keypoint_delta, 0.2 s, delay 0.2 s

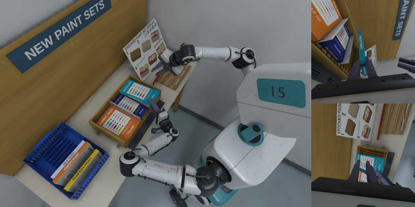R 39 729 650, -50 82 29, 71 57 -41, 22. L 12 900 560, -49 7 87, 1 -100 9, 21. Base. Camera 1057, 5 85 52, 100 -5 0

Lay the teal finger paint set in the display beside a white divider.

R500500499500500501500500501 L536530506517481506515471514 B500500500
